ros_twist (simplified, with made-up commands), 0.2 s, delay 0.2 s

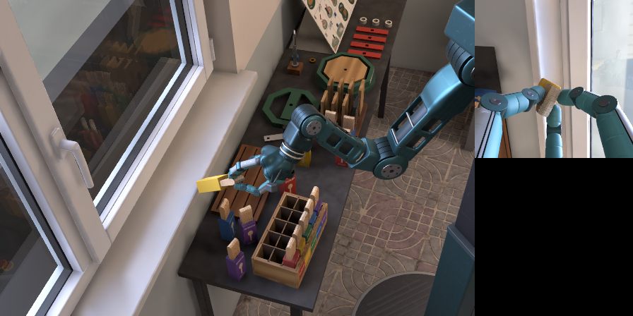R 257 529 366, 46 76 -46, 73 -3 68, 14, tips 0 -21 153, 11 6 151, -11 6 151. Base. Camera -703 859 1527, 64 -23 -73, -42 -90 -9

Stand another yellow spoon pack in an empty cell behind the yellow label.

twist: {linear: {x: -0.022, y: -0.041, z: -0.003}, angular: {x: -0.08, y: -0.97, z: 1.02}}
gripper: {position: 0.000}
thumb: {thumb_x: 0.000, thumb_y: 0.000, thumb_z: 0.000}
index: {index_x: 0.005, index_y: 0.000, index_z: 0.000}
middle: {middle_x: 0.000, middle_y: 0.000, middle_z: 0.000}
cmd_vel: {linear: {x: 0.000, y: 0.000}, angular: {z: 0.00}}
